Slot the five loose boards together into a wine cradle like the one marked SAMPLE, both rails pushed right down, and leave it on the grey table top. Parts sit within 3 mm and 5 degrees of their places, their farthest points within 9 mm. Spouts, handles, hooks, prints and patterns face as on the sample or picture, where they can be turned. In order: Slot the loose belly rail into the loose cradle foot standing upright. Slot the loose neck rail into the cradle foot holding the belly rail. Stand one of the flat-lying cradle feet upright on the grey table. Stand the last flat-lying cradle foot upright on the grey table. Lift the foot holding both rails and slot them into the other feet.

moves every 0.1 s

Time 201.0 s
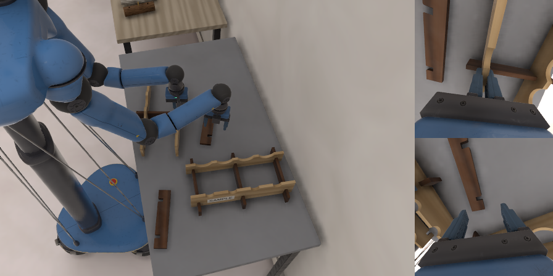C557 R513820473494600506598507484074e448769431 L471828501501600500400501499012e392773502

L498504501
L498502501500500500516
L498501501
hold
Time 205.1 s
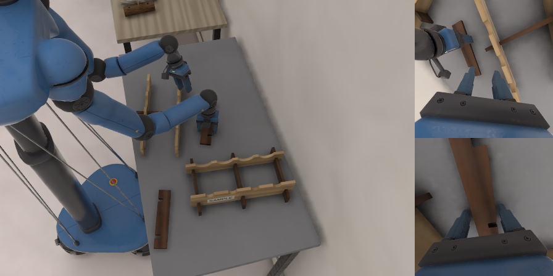C557 R505845484500600500599500488064e444769435 L480807513526595481424532557040e389774509

R500500499
R500500499
hold
hold
hold
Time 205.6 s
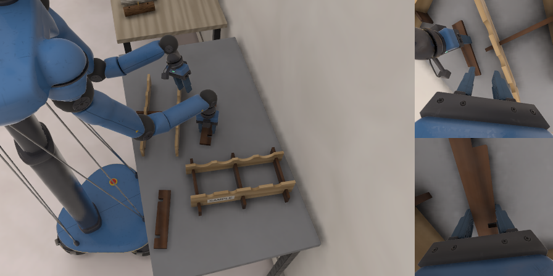C557 R505845484500600500599500488049e444769435 L480807513526595481424532557040e389774509

R500481500 L500496509498506498500
R500462501500498499500 L499492519496512496500
R500458505500492497500 L499490524495515495500
R499464508500487494500 L499490525495516494500
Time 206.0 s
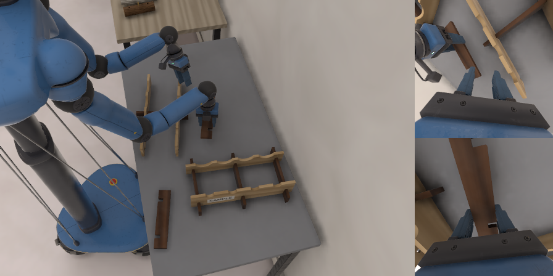C557 R505833485502600500600498493049e441770434 L480804520527592472435539566040e391773513

R500473509500485493500 L499490525494516495500
R500482509500484493500 L499490525494516495500
R501485509501484492500 L498490524494516496500
R500486510502484492500 L498490524493515497500
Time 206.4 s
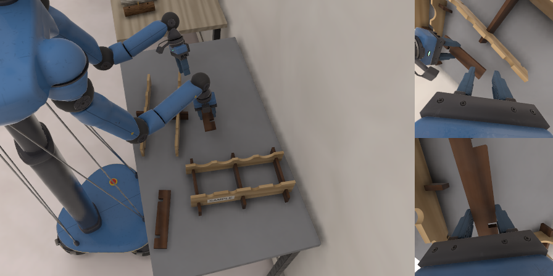C557 R505822490515599503597484520049e438772434 L479799532524586455459551576040e395769522

R499486510502484493500 L498489524493515497500
R499486510502484493500 L498489525493516496500
R499486510503484493500 L498489528494515494500
R499487510503484493500 L499489528495513492500
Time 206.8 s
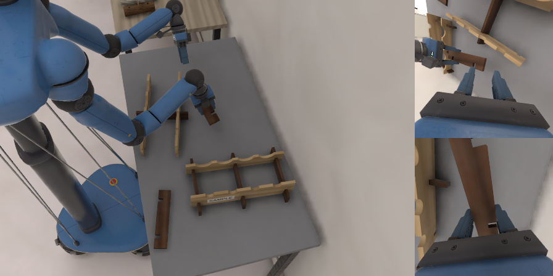C557 R504817494524596512587473542049e434773432 L478795544519579442481561577040e402762532

R499487510504484493500 L503491519496513491500
R499487511504484494500 L508495506496514493500
R499490510505484494500 L513502483495513500500
R499492510505483494500 L515508463494512506500
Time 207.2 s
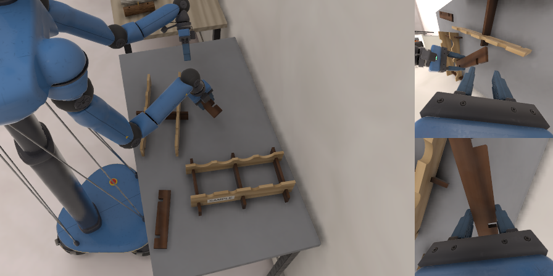C557 R504812499529593524570462560049e432774430 L483794542509573432500568573040e409755538

R499494510506484495500 L515511457496509507500
R499495511506484495500 L514510461498506505500
R498496511506484495500 L511508469499503503500
R496497511506484496500 L508505478
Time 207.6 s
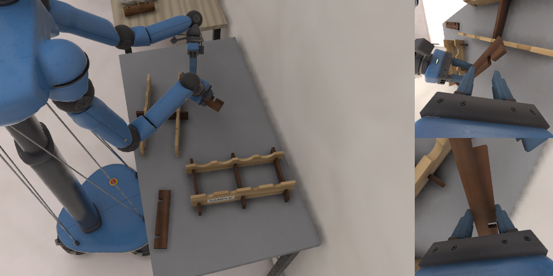C557 R504810504528588539550452572049e430775427 L488798526499571429501571571040e417751533

R496498512507484496500 L504503489
R496499512507484496500
R496499511507484497500
R496499510507484498500
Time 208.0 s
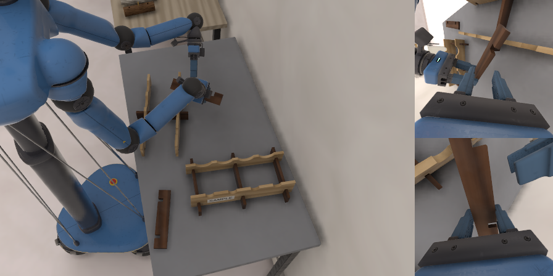C557 R502810509521581554529442576049e430776426 L489799525499571429501571571040e418751532

R497499510508484498500
R496499510508484498500
R495498510507484499500
R496498509506485499500
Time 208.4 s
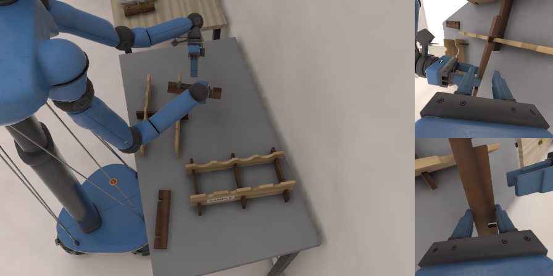C557 R500809513507574567508433574049e432775426 L489799525499571429501571571040e418751532

R497499507505489499500
R497499505504492500500
hold
R499499500501499500500
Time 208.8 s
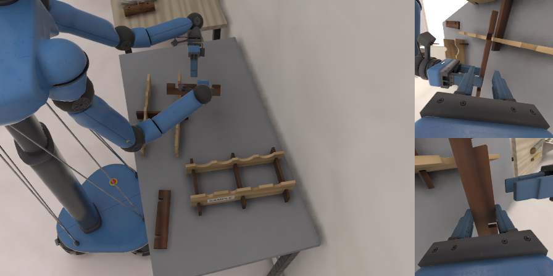C557 R499809515501571570501430571049e435775427 L489799525499571429501571571040e418751532

R500499500
hold
L499501498500500500490
L500511489
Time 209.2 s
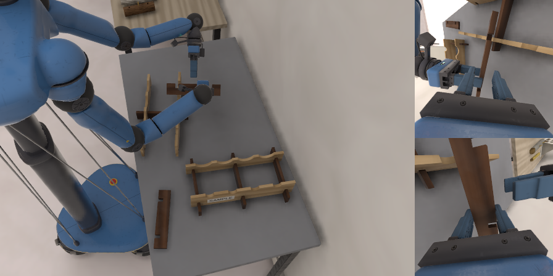C557 R499809515501571571501429571049e435775427 L489800524499571429501571571040e417751531

L500520479
L499520479
L499515484
L500507492
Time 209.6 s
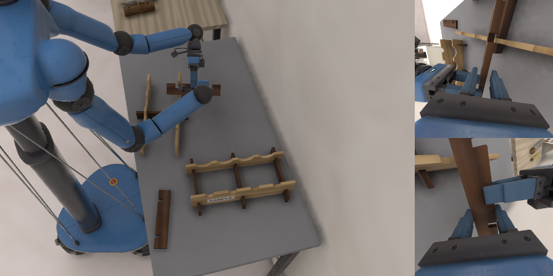C557 R499809515501571571501429571049e435775427 L489807516499571429501571571030e416754527

hold
L499500500
L499500500500500500470
hold
hold
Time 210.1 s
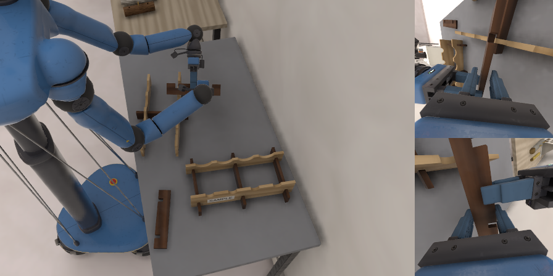C557 R499809515501571571501429571049e435775427 L489808516499571429501571571030e416754527

hold
hold
hold
hold
hold
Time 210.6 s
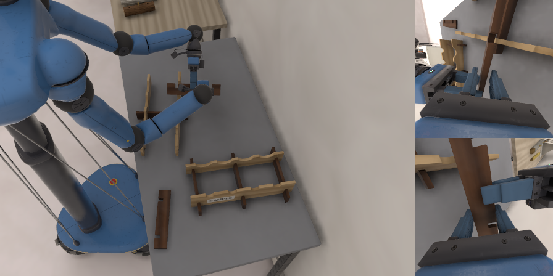C557 R499809515501571571501429571049e435775427 L489808516499571429501571571022e416754527

hold
hold
R499500500500500500513
hold
hold
